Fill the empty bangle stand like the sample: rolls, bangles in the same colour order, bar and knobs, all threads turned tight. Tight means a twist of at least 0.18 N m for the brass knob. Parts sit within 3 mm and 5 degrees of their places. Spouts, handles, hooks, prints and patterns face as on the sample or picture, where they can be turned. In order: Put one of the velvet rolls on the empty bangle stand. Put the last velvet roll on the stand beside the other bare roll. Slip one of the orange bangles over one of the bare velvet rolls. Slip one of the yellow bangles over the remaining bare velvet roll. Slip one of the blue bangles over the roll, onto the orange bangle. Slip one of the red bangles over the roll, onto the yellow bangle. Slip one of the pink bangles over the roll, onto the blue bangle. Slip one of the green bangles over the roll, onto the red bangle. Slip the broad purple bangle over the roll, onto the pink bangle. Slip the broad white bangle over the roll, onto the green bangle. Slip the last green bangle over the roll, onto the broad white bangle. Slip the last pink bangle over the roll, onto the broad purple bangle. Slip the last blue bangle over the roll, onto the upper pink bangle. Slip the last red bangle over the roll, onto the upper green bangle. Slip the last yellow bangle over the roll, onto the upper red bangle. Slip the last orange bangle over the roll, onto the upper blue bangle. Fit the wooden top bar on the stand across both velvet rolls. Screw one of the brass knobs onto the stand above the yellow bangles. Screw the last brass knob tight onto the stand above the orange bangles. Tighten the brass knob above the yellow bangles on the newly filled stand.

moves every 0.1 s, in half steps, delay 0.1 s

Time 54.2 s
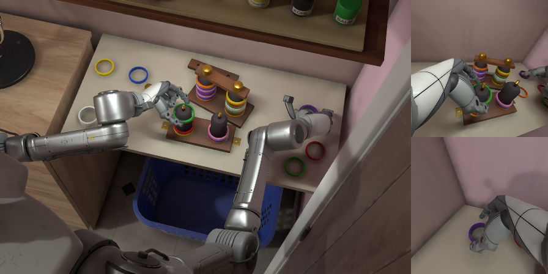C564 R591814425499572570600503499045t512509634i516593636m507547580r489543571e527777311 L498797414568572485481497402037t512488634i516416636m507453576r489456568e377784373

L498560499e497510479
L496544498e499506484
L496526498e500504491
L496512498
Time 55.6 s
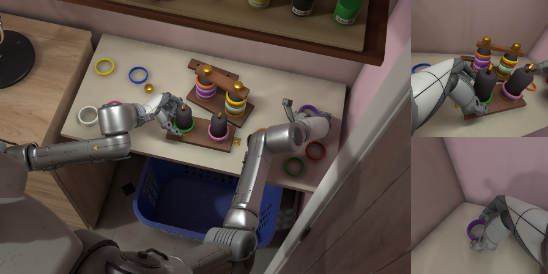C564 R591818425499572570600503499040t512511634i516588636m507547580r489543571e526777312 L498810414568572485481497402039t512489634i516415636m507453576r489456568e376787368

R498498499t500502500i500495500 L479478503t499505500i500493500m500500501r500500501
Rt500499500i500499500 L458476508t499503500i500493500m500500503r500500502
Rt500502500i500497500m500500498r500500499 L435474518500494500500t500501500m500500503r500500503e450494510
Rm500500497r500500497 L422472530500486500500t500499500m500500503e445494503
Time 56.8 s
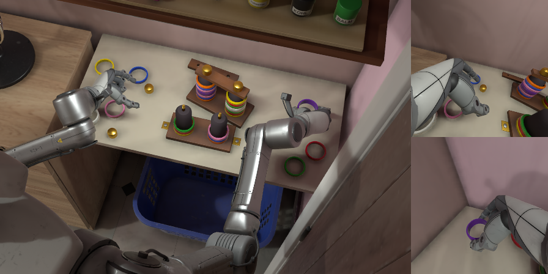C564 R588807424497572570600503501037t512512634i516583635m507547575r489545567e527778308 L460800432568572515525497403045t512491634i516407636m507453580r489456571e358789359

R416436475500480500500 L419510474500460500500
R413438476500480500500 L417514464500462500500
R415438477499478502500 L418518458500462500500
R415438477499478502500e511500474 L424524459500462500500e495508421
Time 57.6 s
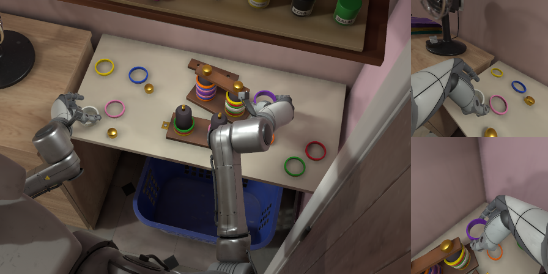C564 R552781414478572566596502530037t512512634i516583635m507547575r489545567e528782294 L429808422551571548570497429045t512491634i516407636m507453580r489456571e354794328

R401490474500478500500 L492520498499490502500
R407502475500480500500
R425508480499484502500
R448508487499488502500e492504485
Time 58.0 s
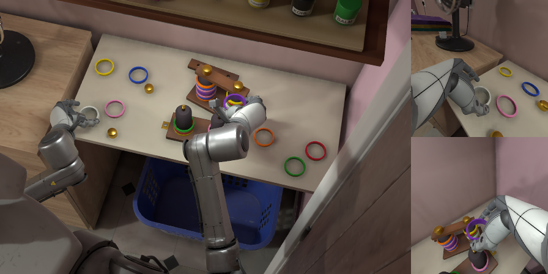C564 R531779409468572562590502544037t512512634i516583635m507547575r489545567e524786289 L427813422547572551576497435045t512491634i516407636m507453580r489456571e356795325

R474504494e500500491
R490500497
R499500497502498501500
hold
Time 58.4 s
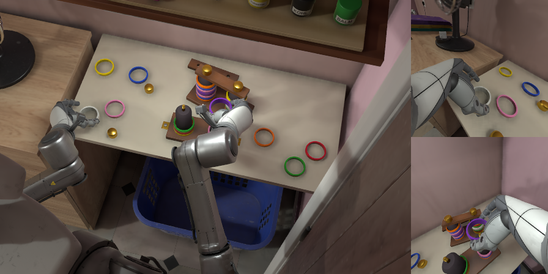C564 R524780407465572559588503548037t512512634i516583635m507547575r489545567e523786287 L427813422547572551576497435045t512491634i516407636m507453580r489456571e356795325

R499498497500500500500t500504499i501497500r500500499
Rt500504499
Rt499504500
Rt499504500 L498500499
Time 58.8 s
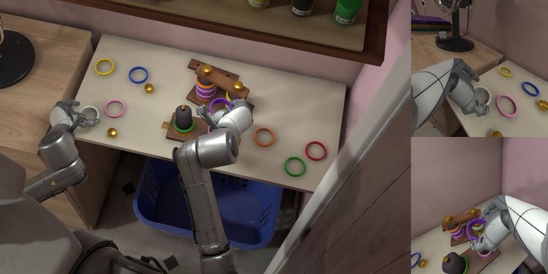C564 R524780407464572560587503549037t512512634i516583635m507547575r489545566e523786287 L427813422547572551576497435045t512491634i516407636m507453580r489456571e356795325

Rt499504500
Rt499504500
Rt499504500 L498500499
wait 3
R498516499
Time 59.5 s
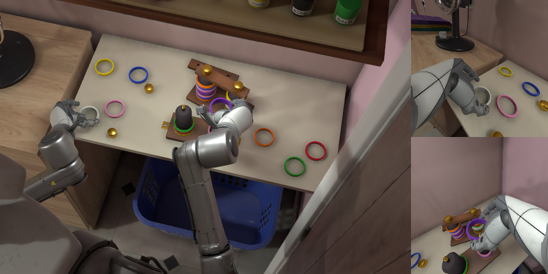C564 R524780407464572560587503549037t512512634i517584635m507547575r489544566e523786287 L427814422547572551576497435045t512491634i516407636m507453580r489456571e356795325

R498536499
R498552499
R498558499
R498562499e484510478
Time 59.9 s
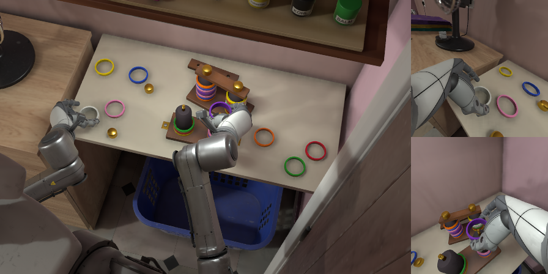C564 R524787407464572560587503549037t512512634i517584635m507547575r489544566e520788284 L427814422547572551576497435045t512491634i516407636m507453580r489456571e356795325

R499564497
R499562497
R499554497
R498538499
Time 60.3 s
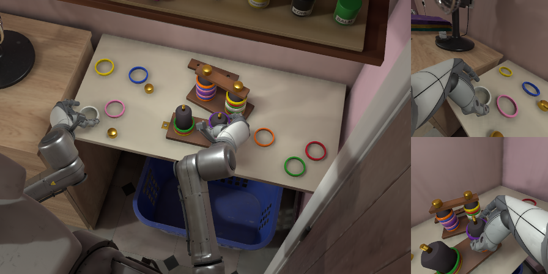C564 R524801407464572559587503549037t512512634i517584635m507547575r489544566e516790280 L427814422547572551576497435045t512491634i516407636m507453580r489456571e356795325

R499524497
R499510497
hold
hold
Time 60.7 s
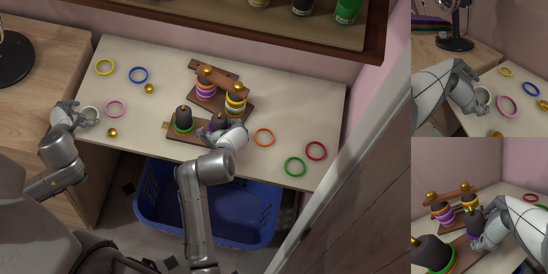C564 R524807407464572560587503549037t512512634i517584635m507547575r489544566e514791278 L427814422547572551576497435045t512491634i516407636m507453580r489456571e356795325

hold
Rt500503500i500497500 L499510497
Rt500501500i500499500 L499520497t500497500i500503500
Rt500499500i500501500 L500524496
L499520497t500497500i500504500
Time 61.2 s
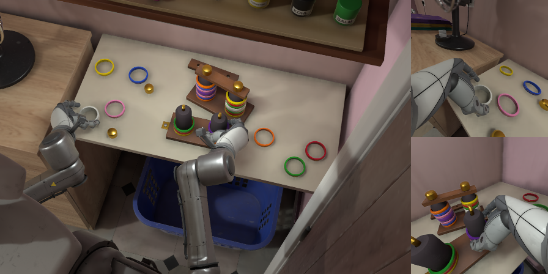C564 R524807407464572560587503549037t512512634i516584636m507547575r489544566e514791278 L427816422547572551576497435044t512491634i516407636m507453580r489456571e356795325

Rt500499500i500501500 L499512497t500497500i500504500
Rt500499500i500501500 Li500504500
R498490499t499497500i500503500 Lt500497500i500504500
R500482496t499496500i500505500m500500501r500500501 Li500505500
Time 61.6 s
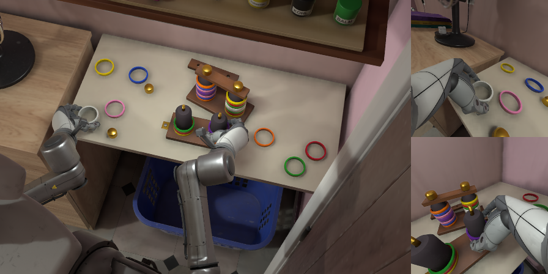C564 R524807407464572560587503549039t512511634i516585635m507547575r489544566e514791278 L427819421547572551576497435039t512488634i516413636m507453580r489456571e356795324

R509478482i500507500m500500503r500499503 Li500505500
R523476464t500499500m500500504r500499504e526490471 Lt499500500i501502500
R542478449500506500500t500501500e526490457 Lt500498500i501503499m500500498r500500498
R558482444500514500500m500500502r500500502e516492455 L501496498t500496500m500500497r500500497
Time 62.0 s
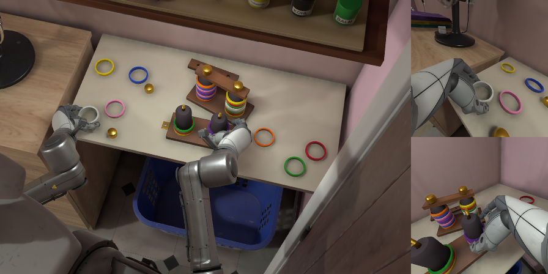C564 R526803404465572560587503548046t511507634i516592636m507547578r489544569e517790275 L427819422547572551576497435037t512488634i516416636m507453580r489456571e356795324

R571492453500524500500e498500470 L501478498m500500497r500500497e499500511
R579504464500534500500r500500501e481508488 L503456499i500503500m500500497r500499498e503502513
R583512470500538500500e475510501 L514442498500506500500r500499498e511504517
R583512473500538500500e476510508 L533434497500512500500e519504523
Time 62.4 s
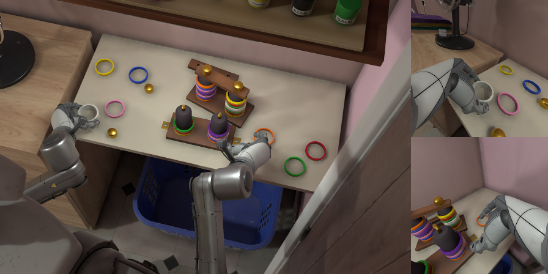C564 R542802394475572565594503533046t512508634i516593635m507547580r489544571e517790269 L427814421547572551576497435037t512488634i517416635m507453577r489456568e356795325

R586514472500538500500e477508515 L558432496501520498500e518500548
R586514472499540497500e478508520 L578436493500528500500e520498566
R583514473499540497500e482508527 L585436492500530500500e524496575
R577518476500538500500e483506529 L588436491500530500500e536496570
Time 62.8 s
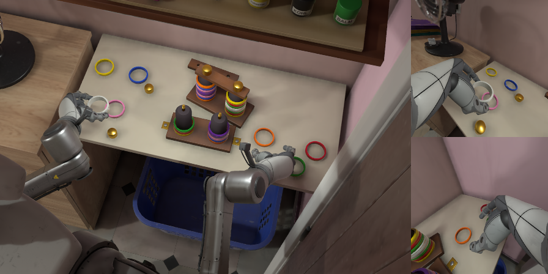C564 R561804388493572569600503506045t512508634i516593635m507547580r489544571e513791270 L439801420553572544566497425037t512488634i516416635m507453575r489455566e360795335

R560528479500536500500e480506530 L588438491500532500500e547494562
R542536483499532497500 L588438491501532498500e548490565
R523538489499524497500 L588442491501532498500e539480587
R512534495500518500500 L590446490500532500500e542476589
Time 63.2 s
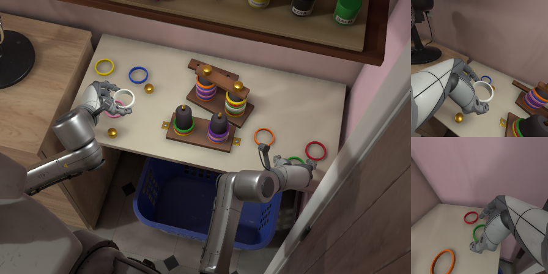C564 R576810384511572569598503481045t512508634i516593635m507547580r489544571e509792276 L459788418562572531547498412037t512488634i516416635m507453575r489455566e369794349

R504520497500510500500 L594458492498532499500e552476569
L599472490499532497500e547470571
L600488488501532498500e536466575
L592500491500530500500e535470558
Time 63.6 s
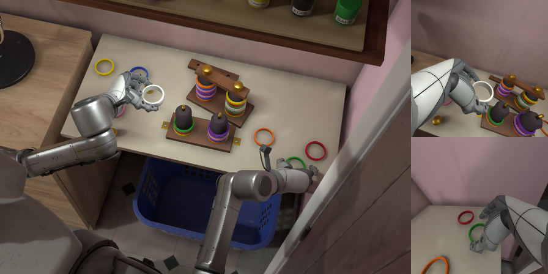C564 R578815383517572567596503473045t512508634i516593635m507547580r489544571e506793278 L480779416568572516526497403037t512488634i516416635m507453575r489455566e379788365

L571508493498524499500e531480532
L547508495499516497500e521488515
L524504497
hold
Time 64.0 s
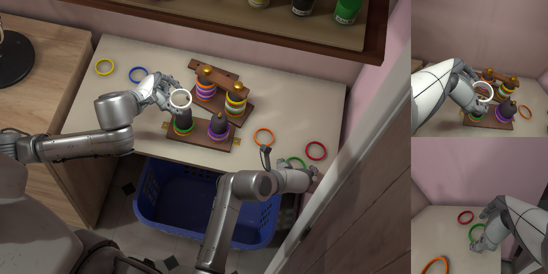C564 R578815383517572567596503473045t512508634i516593635m507547580r489544571e506793278 L497780414569572504509497400037t512488634i516416635m507453575r489455566e386784374

hold
hold
hold
L496518498
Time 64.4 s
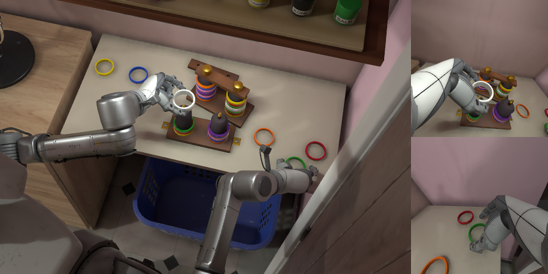C564 R578815383517572567596503473045t512508634i516593635m507547580r489544571e506793278 L498780414570572504508497400037t512488634i516416635m507453575r489455566e386783374

L496538498
L496552498
L496558500e481508488
L496564498
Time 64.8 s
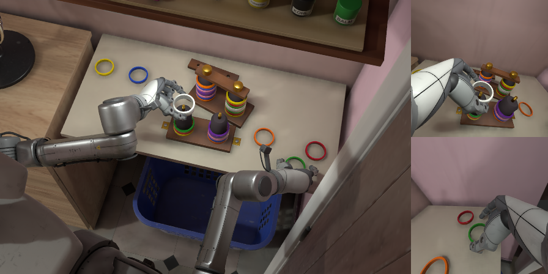C564 R578815383517572567596503473045t512508634i516593635m507547580r489544571e506793278 L498787414570572504508497400037t512488634i516416635m507453575r489455566e384785371

L496564498
L498558499
L496554498e492506489
L496540498
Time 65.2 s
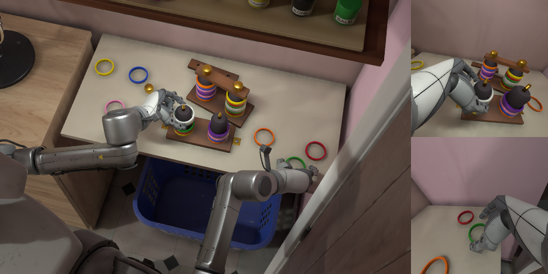C564 R578815383517572567596503473045t512508634i516593635m507547580r489544571e506793278 L497801414570572503508497400037t512488634i516416635m507453575r489455566e381787367

L496524498
L498510499
hold
hold
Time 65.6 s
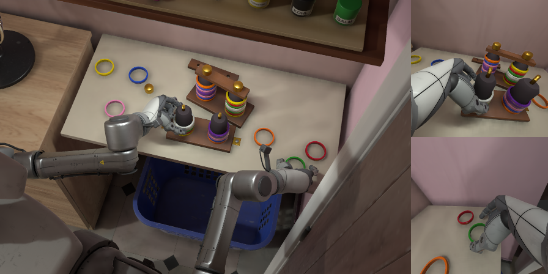C564 R578815383517572567596503473045t512508634i516593635m507547580r489544571e506793278 L497807414570572504508497400037t512487634i516416635m507453575r489455566e380788366

R500508500t500499500i500498500 Lt501497500i500502500
R500516500t501503500i500495500 Lt500499500i500501500
R500518500 Lt500501500i500499500
R498514499i500495500
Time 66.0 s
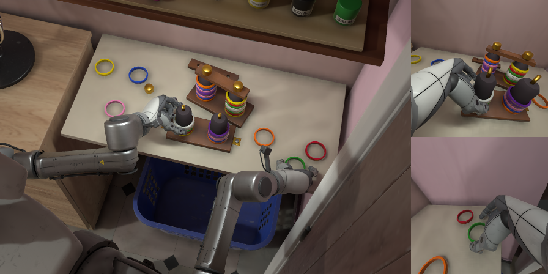C564 R578817383517572567596503473044t512509634i516591635m507547580r489544571e506793278 L497808414570572503508497400037t512488634i516415635m507453575r489455566e380788366

R498508499t501502500i500495500 Lt500501500i500499500
Ri500495500 L498498499t500501500i500499500
Rt501502500i500495500 L501490498t499503500i500497500
Rt500498500i500499500 L496482498t499504500i500495500m500500501r500500501
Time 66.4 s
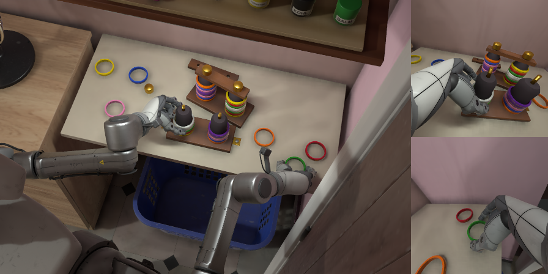C564 R578819383516572568596503473039t512511634i516585636m507547580r489544571e506793278 L497808414570572504508497400039t512489634i516414635m507453575r489455566e380788366

Rt500501500i500498500m500500499r500500499 L479478498i500494500m500500503r500501503
Rm500500498r500500498 L455474500t500501500r500501503
Rt500503500i500497500m500500497r500500497 L436458506499500502500t500499500m500500503r500501503e450494515
R496500498 L426442514500496504500r500500502e447488525
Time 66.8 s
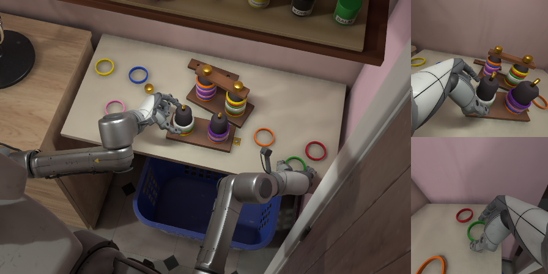C564 R579819383516572568596504473039t512510634i516583636m507547579r489544570e506793278 L493803414570572504508497400045t512492634i516408635m507453578r489456569e376788366

R496484500m500500498 L426428525501494507500e461482532
R495462502t500503500 L433420535500492509500r500500501e476478539
R484442505501498498500t500504500i500497499 L430422545500490509500m500500501e477474545
R468432510500494500500 L424432551500488509500e471472544
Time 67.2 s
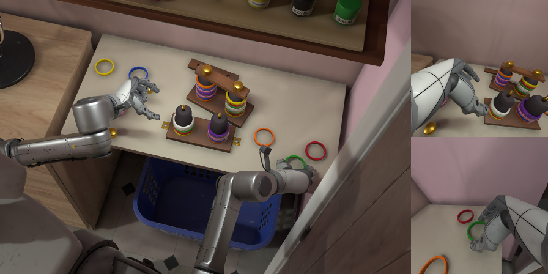C564 R578815384517572567596503473038t512511634i516583636m507547576r489544568e506793279 L478789419566575506512498401045t512491634i516408635m507453579r489456571e367785372

R449426517500488500500 L418448555500490509500e463472537
R436424524500486500500 L413458557500490509500e454470533
R431426525500484500500 L413464557500490509500e451470529
R431426525500484500500e504496522 L418468555500490509500e455470526
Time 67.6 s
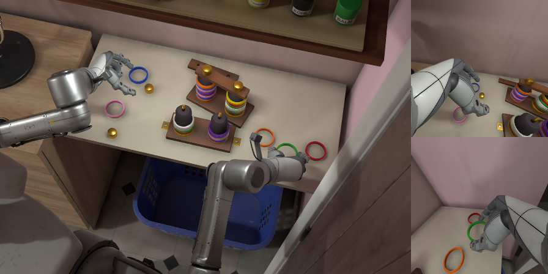C564 R568801387512572568598503480038t512511634i516583635m507547576r489544568e506793280 L460778431561579511520498402045t512491634i516407635m507453580r489457571e359779379

R431428525500484500500e517494524 L435474543501492507500e465476520
R433428526500484500500e529490526 L457482527502494505500e477482515
R428434526500484500500e522490531 L480490512e489490508
R424442526500482500500e505492539 L494496504e498496504
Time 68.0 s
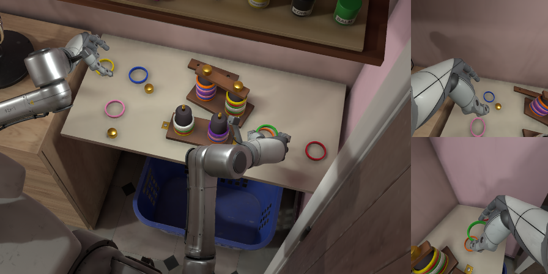C564 R553785393504572569600503491038t512511634i516583635m507547576r489543568e508792285 L446773440556581514525499403045t512491634i516407635m507453580r489457571e350774383

R417454530500482500500e496494538 Le504500502
R411466533500482500500e514490534 L499498497
R409482534500482500500e510492530
R409496534501482503500e495496527
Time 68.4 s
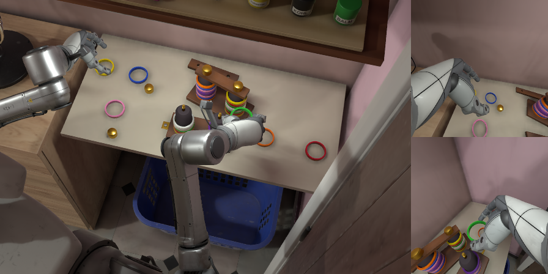C564 R532775401495572569600502505038t512511634i516583635m507547576r489543568e510790294 L445773441556582515526500403045t512491634i516407635m507453580r489457571e350774384

R406506535501484503500e506492523
R407516533500484500500e503494521
R412520532500484500500e507494522
R417520530501484503500e511492523
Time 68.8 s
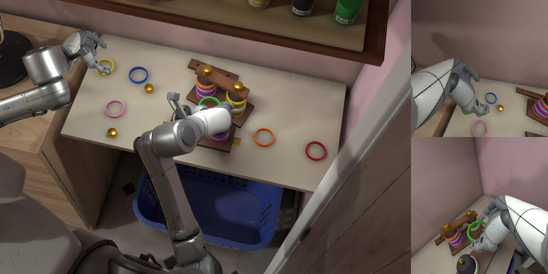C564 R515776407488572568599502515038t512511634i516583635m507547576r489543568e509789297 L445773441556582515526500403045t512491634i516407635m507453580r489457571e350774384

R437516522501488503500t499503500r500501499e504494518
R459510515500492500500
R479504505
hold
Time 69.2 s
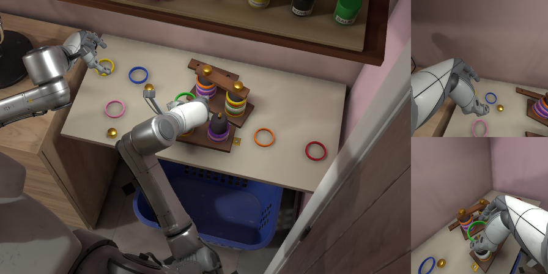C564 R500780413482572567597502523038t512511634i516583635m507547576r489544567e509789301 L445773441556582515526500403045t512491634i516407635m507453580r489457571e350774384

R499500497501498503500
hold
R502498496t499503500
Rt499503500
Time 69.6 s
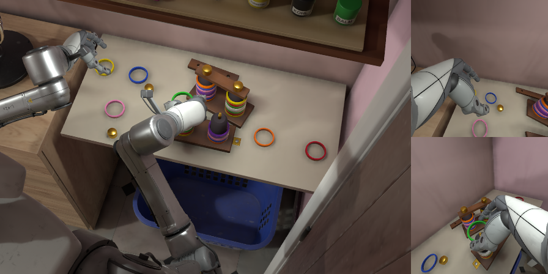C564 R499780413481572567597503525038t512511634i516583635m507547576r489544567e509789301 L445773441556582515526500403045t512491634i516407635m507453580r489457571e350774384

Rt499504500
Rt499504500
R502500496t499503500 L502498496
Rt499503500
Rt499503499 L502496496
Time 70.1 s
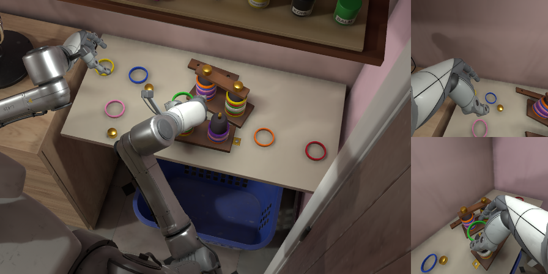C564 R499781413481572567597503525038t512511634i516583635m507547576r489544567e509789301 L445773441556582515526500403045t512491634i516407635m507453580r489457571e350774384

Rt499504499
Rt499503500
Rt499503500
R501510498t499503500
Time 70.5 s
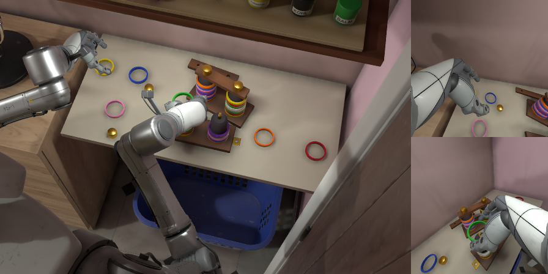C564 R499781413481572567597503525038t512511634i516583635m507547576r489544567e509789301 L446772441556582515526500403045t512491634i516407635m507453580r489457571e350774384

R501530498t499504500
R501548498t499503500e501504480
R501558498t499503500e503504477
R502562496t499503500e499506475
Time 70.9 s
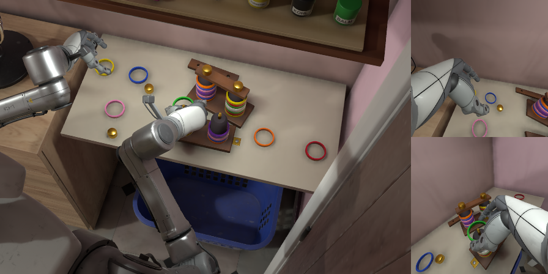C564 R500788413481572567597503525038t512511634i516583635m507547576r489544567e509790298 L446772441556582515526500403045t512491634i516407635m507453580r489457571e350774384

R500562496t499504500e496506478
R499552497t499504500e497504483
R501536498t499503500
R502520496t499503500
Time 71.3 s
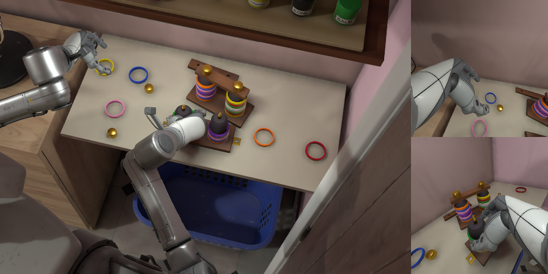C564 R500801413481572567597503525038t512511634i516583635m507547576r489544567e508791293 L446772441556582515526500403045t512491634i516407635m507453580r489457571e350774384

Rt499503500
Rt499503500
Rt499503500
Rt499503500
Rt499502500i500498500
Rt500501500i500501500
Rt500499500
Ri500501500
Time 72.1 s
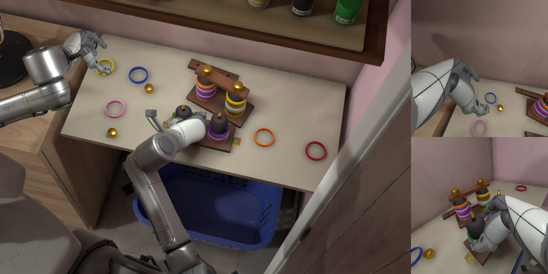C564 R500802413481572567597503525038t512511634i516584635m507547576r489544567e508791292 L446772441556582515526500403045t512491634i516407635m507453580r489457571e350774384

Rt500498500i500501500
Rt500498500
Rt499496500i500504500
Ri500507500m500500502r500499502
Rt500499500i500507500m500500503r500499503
Rt500501500m500500503r500499503
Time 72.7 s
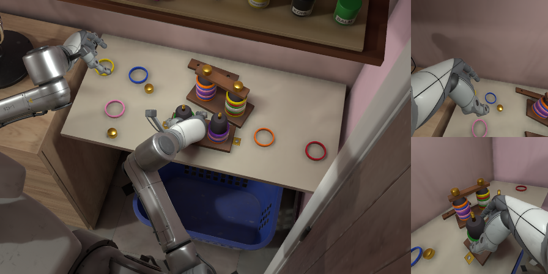C564 R500802413481572567597503525046t511507634i516590635m507547577r489544568e508791292 L446772441556582515526500403045t512491634i516407635m507453580r489457571e350774384

R501494498t500502500m500500502r500500502
R501486498
R499474497m500500501r500500501
R500458496
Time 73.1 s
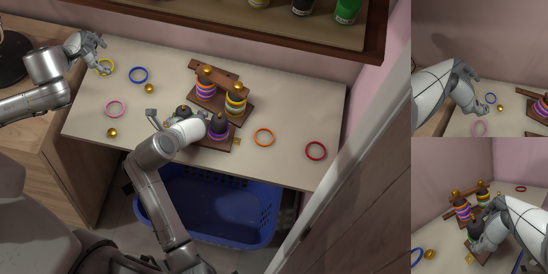C564 R500801413481572567597503524046t512508634i516593635m507547580r489544571e508791292 L446772441556582515526500403045t512491634i516407635m507453580r489457571e350774384

R496440495e506494523
R488424496501498498500e504490536
R469430504498490499500e501490541
R439454518500476500500e500490540
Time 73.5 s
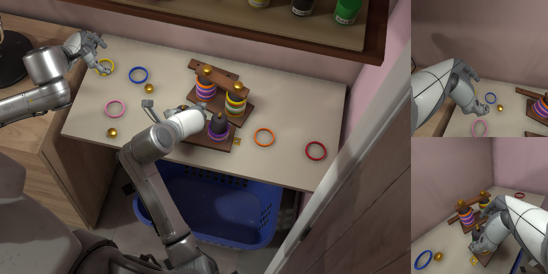C564 R498788412480572567597503526045t512508634i516593635m507547580r489543571e509790296 L446772441556582515526500403045t512491634i516407635m507453580r489457571e350774384

R417486527500468500500e505488534
R412514532500464500500e515486528
R413536530500464500500e526484524
R418550528502464501500e523486521
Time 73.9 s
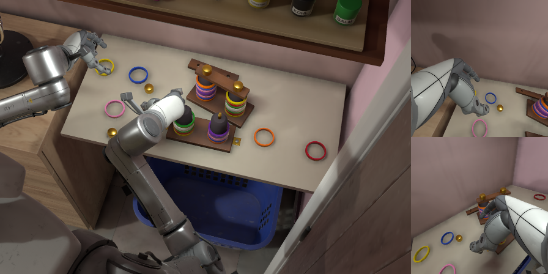C564 R480786419466572560588502547045t512508634i516593635m507547580r489543571e509788304 L445772441556582515526500403045t512491634i516407635m507453580r489457571e350774384

R420556529502464501500e511490519
R418558528499464502500e501492521
R421558527499464502500e496492525
R426558525502466501500e495490527
